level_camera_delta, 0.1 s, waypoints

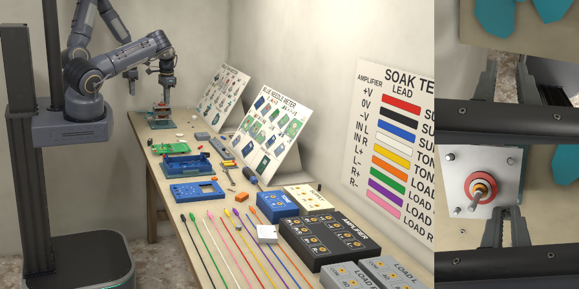R -227 529 2106, 0 100 0, -44 -1 90, 9. L -416 523 2224, 2 100 1, 38 0 -93, 23. Base. Camera 646, 1 34 94, 100 -3 0

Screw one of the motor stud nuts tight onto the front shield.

R501500500500557500491 L500500499500501500501 B500500500
